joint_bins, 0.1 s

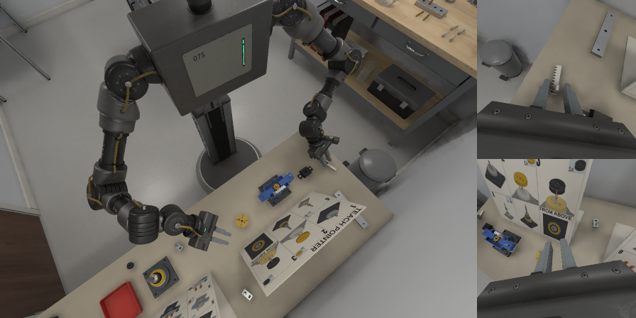R joints 26 43 -19 114 -71 -28 -106, 538 -251 1048, 53 47 -71, 66 -75 0, 17. L joints 29 47 -83 109 24 -71 -101, 474 314 869, 63 21 -75, 32 -95 0, 27. Torso joints 901. Base. Camera 617 -207 1837, -36 17 -92, 52 86 -4

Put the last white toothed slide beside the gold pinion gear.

128 128 128 128 128 128 128 39 128 128 127 128 128 128 128 0 128 128 128 128
